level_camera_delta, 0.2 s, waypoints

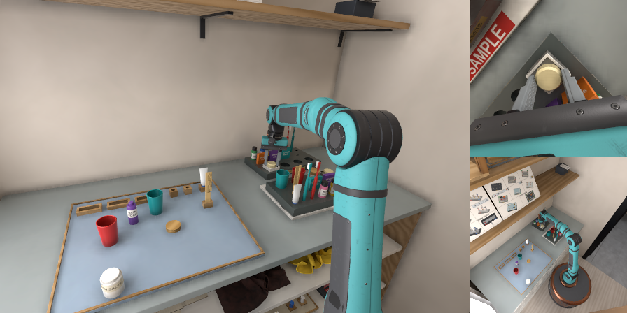R 195 497 1025, 0 100 0, -100 0 8, 43. Camera 557, 2 42 91, 100 -5 0

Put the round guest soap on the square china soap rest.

R499500500500500500515
